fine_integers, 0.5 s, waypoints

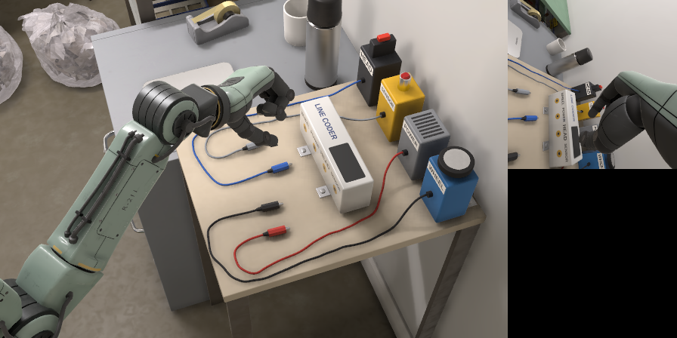R 440 419 194, 53 4 -85, 29 93 22, 17, tips 20 29 149, 21 78 150, 8 53 90, -13 49 80. Camera 463 -297 1029, -5 60 -80, 100 3 -4
43964,41899,19434,4610,25502,1861,1720,1961,2913,14888,2071,7825,15023,784,5260,8979,-1328,4865,7997

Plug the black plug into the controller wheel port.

42853,39055,15251,590,23830,2004,744,1963,3682,14737,2117,7138,14878,786,5162,8958,-1327,4847,7847
